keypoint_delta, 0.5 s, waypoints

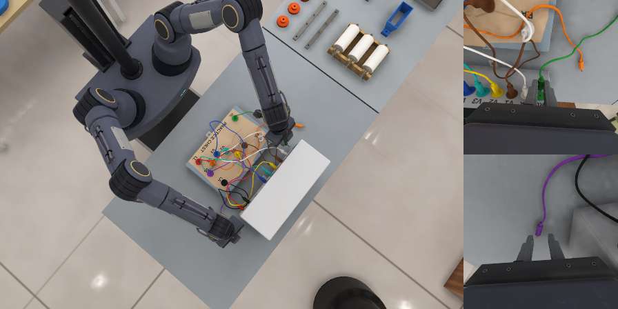R 4 1228 -125, 25 94 -23, 68 -1 73, 29. L 190 1161 230, 27 94 -22, 64 0 77, 11. Base. Camera 2131, -1 99 15, 100 1 0

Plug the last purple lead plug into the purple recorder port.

R501527501519500521480500479 L518500488493499491507499507 B500500500
